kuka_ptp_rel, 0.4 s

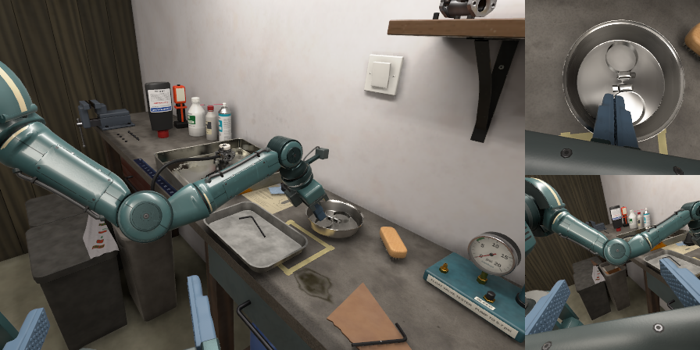R joints 31 28 -20 104 -58 83 -59, 385 -59 235, -31 95 -7, 95 31 2, 110. L joints 51 -5 39 68 -27 -76 169, 647 411 40, 48 20 -85, 39 -92 1, 1. Torso joints 458. Camera 497 -241 445, 1 91 -42, 100 0 3

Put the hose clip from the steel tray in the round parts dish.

R: PTP_REL {A1 0.14, A2 -0.08, A3 -0.10, A4 -0.16, A5 -0.05, A6 0.00, A7 0.03}
L: PTP_REL {A1 0.41, A2 -0.51, A3 2.20, A4 -1.28, A5 -1.21, A6 1.89, A7 -0.94}
L: GRIP(0.3)
